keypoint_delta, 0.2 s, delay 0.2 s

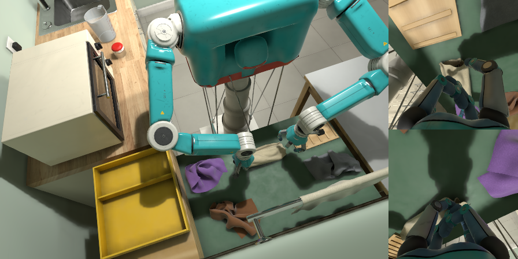R 75 976 331, 1 100 0, -36 0 93, 0, tips 0 -1 118, -17 0 78, 0 11 124, 11 0 101. L 273 951 403, -16 99 1, 73 13 -67, 58, tips 0 36 123, -18 0 77, 0 -35 123, 11 0 98. Base. Camera 1773, -12 88 46, 99 14 0

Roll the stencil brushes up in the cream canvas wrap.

R500500500t500504496i500500501m500490495r503500497 L511502503496502501475491493t500510500i614500532m500505500r392500510 B500500500
